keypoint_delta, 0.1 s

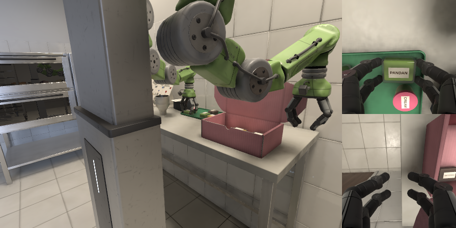R 441 196 554, 3 100 3, -64 0 77, 32, tips 18 -24 146, 18 24 146, -18 24 147, -18 -24 146. L 109 285 1144, -3 100 -2, -59 0 81, 59, tips 18 37 147, 18 -38 147, -18 -38 147, -18 38 147. Base. Camera 315, -1 26 97, 100 4 0

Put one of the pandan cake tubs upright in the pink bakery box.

R500500500500500500500500500t500500500i500500500m500500500r500500500 L500501500509500486489500513t500490498i500515498m500515498r500486497 B500500500
